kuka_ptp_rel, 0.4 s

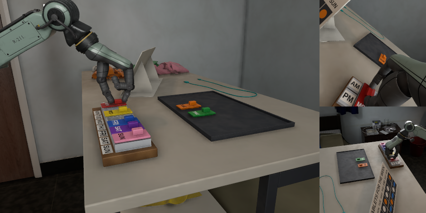R joints 19 -12 125 15 -80 -23, 467 -59 61, 0 0 -100, 99 10 0, 10, tips 20 36 149, 21 77 151, 8 53 90, -13 49 80. Torso joints 699. Base. Camera 448 -745 230, 20 94 -29, 98 -22 -3

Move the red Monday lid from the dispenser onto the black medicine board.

PTP_REL {A1 0.01, A2 -0.03, A3 0.06, A4 0.01, A5 -0.01, A6 -0.01}
GRIP(0.0)
SET_thumb({thumb_x 0.0, thumb_y 4.5, thumb_z -1.8})
SET_index({index_x 1.2, index_y -8.6, index_z -1.8})
SET_middle({middle_x 0.1, middle_y -0.9, middle_z -4.2})
SET_ring({ring_x 0.0, ring_y 0.0, ring_z -4.1})
